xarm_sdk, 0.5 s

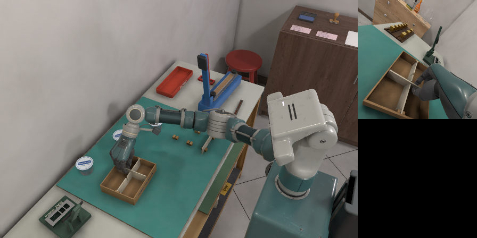R 615 -55 848, -2 10 -99, -1 99 10, 0, tips 15 39 124, 16 55 125, 6 44 66, -10 42 59, -21 41 54. Base. Camera 94 513 1838, 33 -64 -69, -88 -47 1
arm.set_servo_cartesian([615.1, -54.6, 848.1, 174.2, -1.3, -179.4])
arm.set_gripper_position(0)
arm.move_thumb(15.2, 39.3, 124.5)
arm.move_index(16.5, 55.1, 125.5)
arm.move_middle(6.5, 43.8, 66.2)
arm.move_ring(-9.8, 41.8, 59.1)
arm.move_little(-21.5, 40.9, 53.6)
base.move(0.0, 0.0, 0.0)

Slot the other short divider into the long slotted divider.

arm.set_servo_cartesian([614.8, -55.1, 845.5, 174.2, -1.2, -179.3])
arm.set_gripper_position(30)
arm.move_thumb(15.2, 33.0, 124.4)
arm.move_index(15.5, 59.7, 125.3)
arm.move_middle(6.5, 42.8, 69.3)
arm.move_ring(-9.8, 41.8, 61.1)
arm.move_little(-21.5, 39.9, 55.6)
base.move(0.0, -0.1, 0.0)
